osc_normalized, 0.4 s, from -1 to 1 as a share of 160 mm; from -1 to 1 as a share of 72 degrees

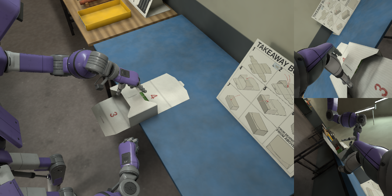R 471 -210 14, 52 51 -68, 7 77 63, 10, tips 15 29 124, 15 64 125, 6 43 75, -10 40 66. L 561 -11 92, 8 19 -98, -92 39 0, 70, tips 15 12 123, 15 -103 125, 7 -43 74, -10 -40 66. Base. Camera 353 -712 867, 24 62 -75, 90 -44 -7

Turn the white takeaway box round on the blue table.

[-0.002, -0.049, -0.041, 0.060, -0.095, -0.023, 0.80, 0.000, 0.000, 0.000, 0.000, 0.000, 0.000, 0.000, 0.000, 0.000, 0.000, 0.000, 0.000, 0.000, 0.000, 0.000, 0.000, 0.000, 0.000, -0.46, 0.000, 0.000, 0.000, 0.000, 0.000, 0.000, 0.000, 0.000, 0.000, 0.000, 0.000, 0.000, 0.000, 0.000, 0.000]
